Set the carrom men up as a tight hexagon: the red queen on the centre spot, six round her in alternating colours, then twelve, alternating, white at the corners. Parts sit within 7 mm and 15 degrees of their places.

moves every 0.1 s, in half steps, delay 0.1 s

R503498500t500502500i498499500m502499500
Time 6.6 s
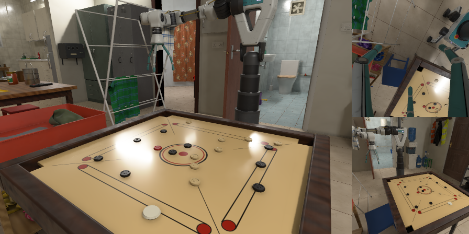C517 R473523575500600500577500436175t500404700i583548700m417548700e495439660

Rt500505500i494497501m506497501
Rt500523505i478488506m522488506
Rt500525506i478488506m521488506
Rt500525504i478487504m522487504
R503496500t500525502i478487502m522487502
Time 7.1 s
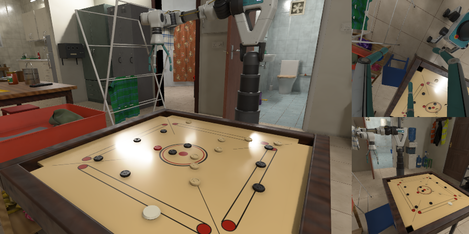C517 R473523575500600500577500436122t500432705i558534706m441534706e495439660

Rt500525501i478487501m522487501
Rt500525500i479487500m521487500
Rt500525498i481489498m519489498
Rt500524496i486492497m514492497
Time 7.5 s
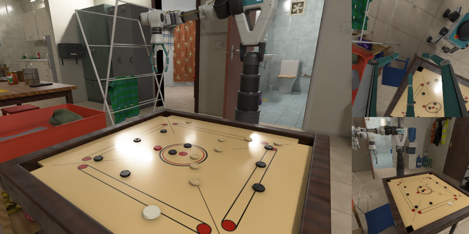C517 R473523575500600500577500436056t500467706i530517706m469517706e495439660

Rt500524495i490494497m510494497
Rt500523493i492495496m508495496
Rt500523492i493496496m507496496
Rt500522491m505497497
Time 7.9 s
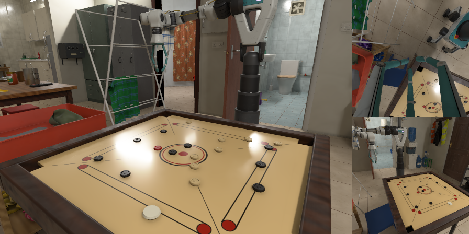C517 R473523575500600500577500436019t500495698i519511702m481511702e495439660

Rt500521490
Rt500520488
Rt500520487
Rt500519486
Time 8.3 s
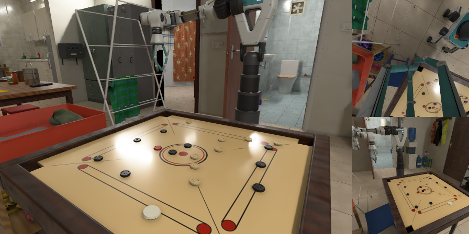C517 R473523575500600500577500436028t500524684i516509700m484509700e495439660

R506496500t500517485
Rt500516484
R506494500t500512486
Rt500508488
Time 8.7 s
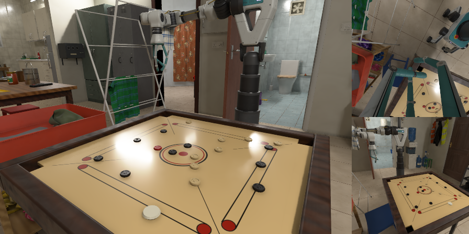C517 R473523575500600500577500436043t500548663i516509700m484509700e495439660

hold
hold
hold
B501500501
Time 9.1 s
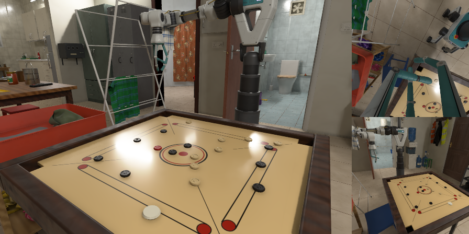C517 R473522575500600500577500436047t500553654i516509700m484509700e495439660

B504501507
B510503519
B518506532
B525509544
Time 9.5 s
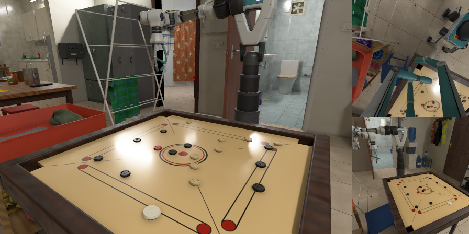C517 R472522564500600500580500440047t500553654i516509700m484509700e490439650

B530511554
B535512564
B539514571
B542515576
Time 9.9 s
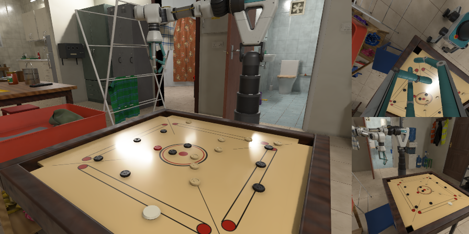C517 R473522524500600500589500455047t500553654i516509700m484509700e475439611

B544516579
B544516580
B543516578
B540515574
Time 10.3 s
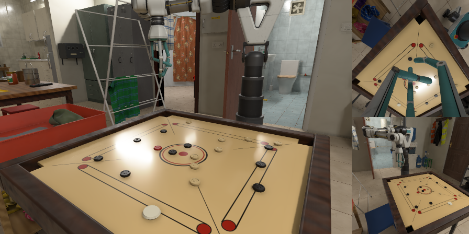C517 R485523473500600500597500476047t500553654i516509700m484509700e467439559

B538514569
R503498503 B533512561
B528510551
B521507540
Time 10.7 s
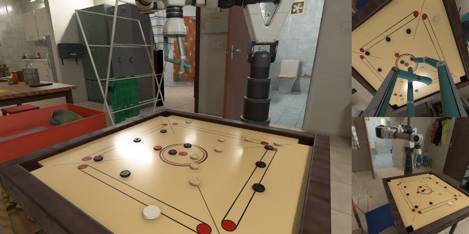C517 R503523436500600501600500494047t500553654i516509700m484509700e469439518

B515505527
B508502514
hold
hold
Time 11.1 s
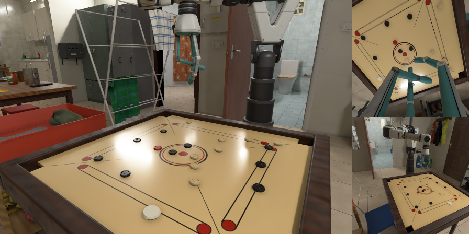C517 R509522426500600500600500500047t500553654i516509700m484509700e471439506

hold
hold
hold
hold
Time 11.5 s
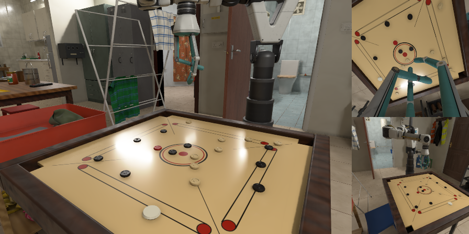C517 R508523426500600500600500500047t500553654i516509700m484509700e471439506

hold
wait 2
R501508501e500510503
R503522503e500526503
R503542503e499542501
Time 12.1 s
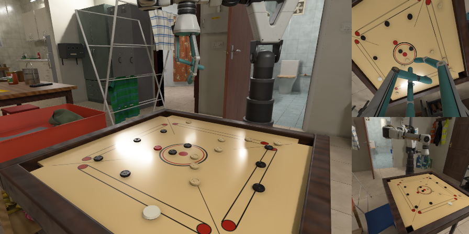C517 R509523426500600500600500500047t500553654i516509700m484509700e471441506

R503558503e500554500
R501564501e499554499
R501564501e499556499
R501562501500500500500e499554499
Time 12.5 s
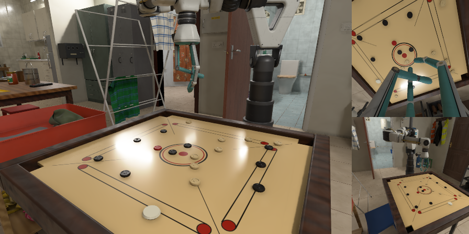C517 R509534426500600500600500500047t500553654i516509700m484509700e471449506

R501556501e499550499
R501552501e499546499
R501548501e497540500
R504548502e497540497
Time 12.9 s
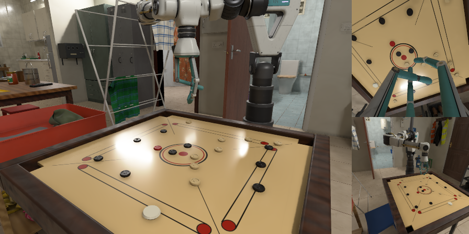C517 R509542426500600501600500500047t500553654i516509700m484509700e471457506

R504548502e497540497
R503540503e496536498
R501526501
R501510501
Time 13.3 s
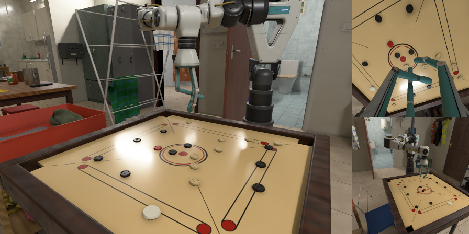C517 R509549426500600501600500499047t500553654i516509700m484509700e470463505

hold
hold
hold
hold
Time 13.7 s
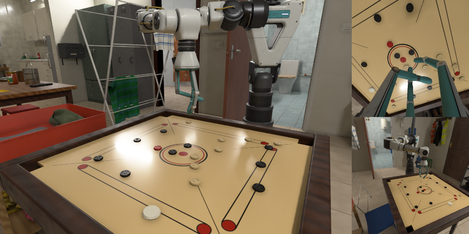C517 R509550426500600500600500500047t500553654i516509700m484509700e470463505

R496512496499492501500
R491526487499484501500
R481550477499474501500
R474570467500466500500
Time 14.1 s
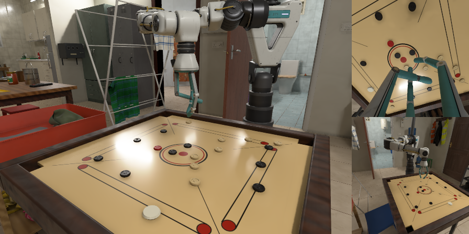C517 R507553425500600500600500506047t500553654i516509700m484509700e470465504

R469590461500462500500
R465602456500460500500
R466602458499460501500
R469594464499464501500
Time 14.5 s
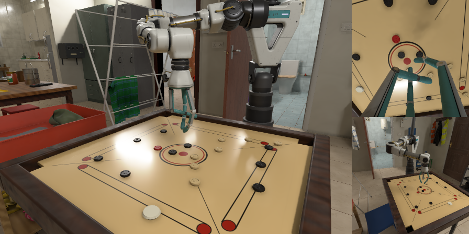C517 R502568418501600501596499527047t500553654i516509700m484509700e472476500

R480564475499474501500
R489534488499484501500
R497512497
hold
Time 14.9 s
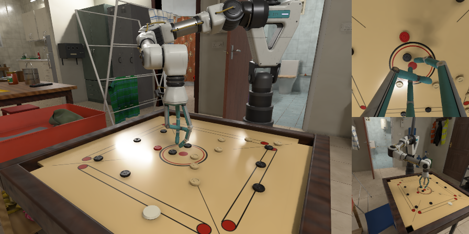C517 R499576415500600500593500538047t500553654i516509700m484509700e474481498

hold
hold
R498508504
R497518506
R497526506500502500500
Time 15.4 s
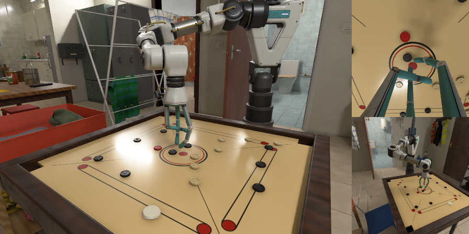C517 R499577415500600500592500538047t500553654i516509700m484509700e474482498

R497526503
R490520498500498500500
R483510494499490501500
R472504491499478501500
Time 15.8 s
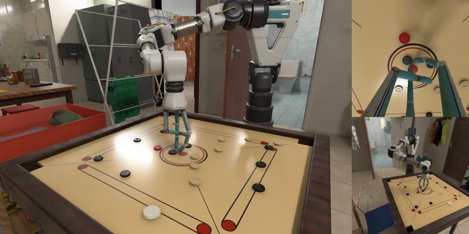C517 R498582415500600500592500538047t500553654i516509700m484509700e474483498

R466500488499464501500
R464498488500454500500
R461496487500448500500
R461496487500446500500
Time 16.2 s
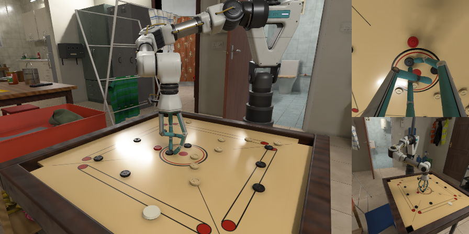C517 R492582413500600500584500555047t500553654i516509700m484509700e475483497

R459496486500446500500
R461498485500448500500
R460498483499448501500
R455498479499448501500
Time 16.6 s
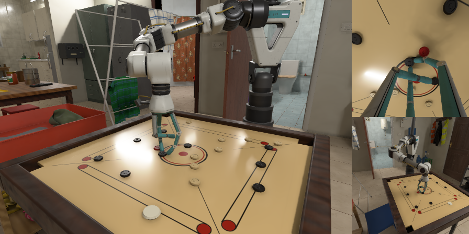C517 R486582411500600500565500576047t500553654i516509700m484509700e475484496

R453496476499450501500
R463496478500456500500
R475496485500462500500
R486496491500466500500
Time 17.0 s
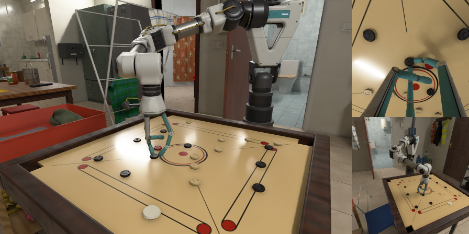C517 R479582407501600500541500591047t500553654i516509700m484509700e476485493

R492496494499470501500
R494496497499478501500
hold
hold
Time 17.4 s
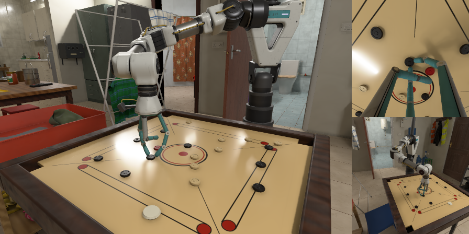C517 R477582406500600500529500596047t500553654i516509700m484509700e476486493

hold
R501498501
hold
R503496503500498500500
R505482511500494500500
R506468521500488500500
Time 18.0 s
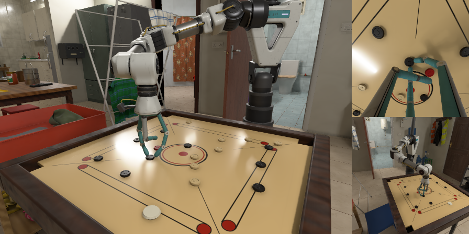C517 R477582406500600500527500596047t500553654i516509700m484509700e476485493

R508462529500478500500
R509466536500466500500
R509476541500456500500
R508486547500452500500
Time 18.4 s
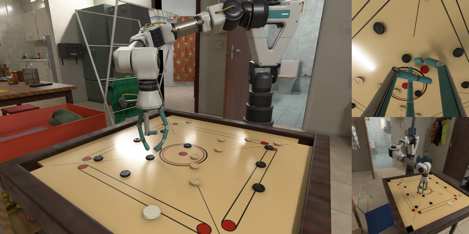C517 R478577410500600500515500599047t500553654i516509700m484509700e474480497

R510492551500450500500
R510496551500450500500
R511500553500450500500
R510504554500450500500
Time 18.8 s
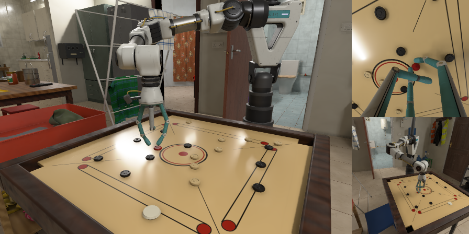C517 R479576417500600500488500599047t500553654i516509700m484509700e471473503

R510508548501450499500
R509510541501452499500
R508508529501466499500
R504504516500480500500
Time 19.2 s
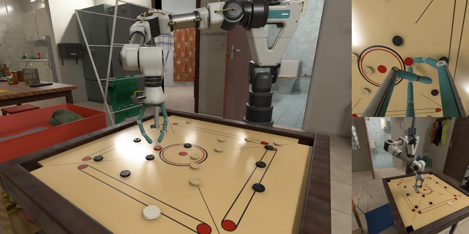C517 R480578424500600500462500593047t500553654i516509700m484509700e470468506

R503500509
hold
hold
hold
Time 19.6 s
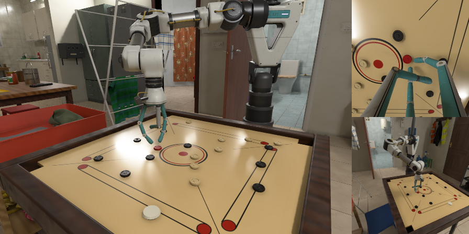C517 R481579426500600500457500590047t500553654i516509700m484509700e470467506

R501510501
R503520500
R509520492500496500500
R516512482500492500500
R535504470499478501500
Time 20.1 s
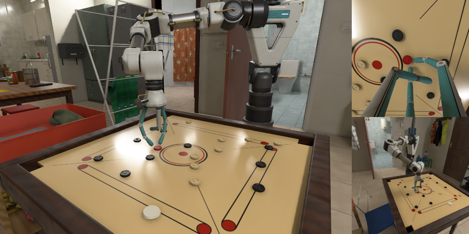C517 R481582425500600500456500590047t500553654i516509700m484509700e471470505

R558500462500466500500
R581498457500458500500
R596496454500454500500
R596496459499456501500
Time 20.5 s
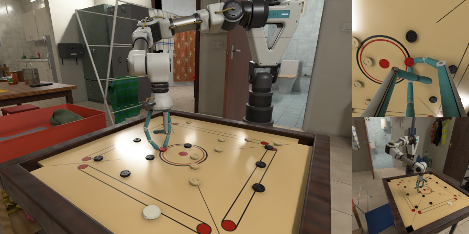C517 R490582419501600500442500581047t500553654i516509700m484509700e473478500

R586496466499460501500
R566496479499470501500
R546496487500478500500
R527498494
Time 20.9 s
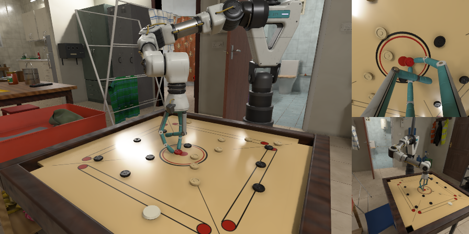C517 R502582414500600500426500568047t500553654i516509700m484509700e475484496

R514498498
hold
hold
hold
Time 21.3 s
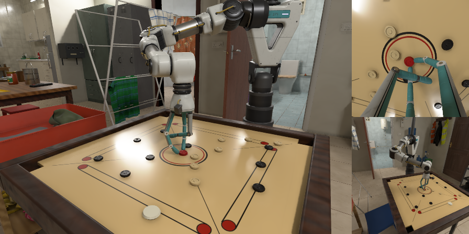C517 R504582413500600500424500565047t500553654i516509700m484509700e476485495

R493482504500496500500
R481468506500488500500
R462462500500478500500
R445466491500466500500
R424478481500460500500
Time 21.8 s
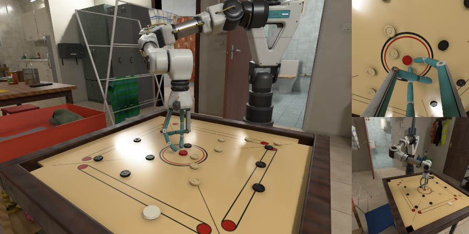C517 R501578414500600500419500559047t500553654i516509700m484509700e474482496

R410486475500454500500
R402496471499454501500
R400502470499454501500
R408508472499454501500
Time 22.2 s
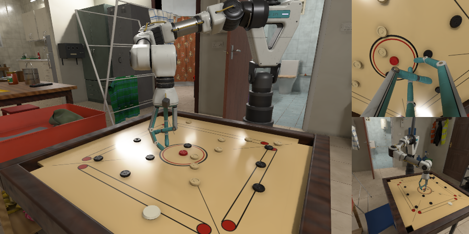C517 R487577409500600500408500539047t500553654i516509700m484509700e474482495

R417510476500456500500
R444508484499466501500
hold
hold
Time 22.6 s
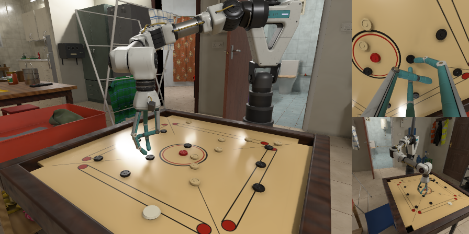C517 R475579406501600500402501518047t500553654i516509700m484509700e476483493

hold
hold
hold
R500508500
R501518499
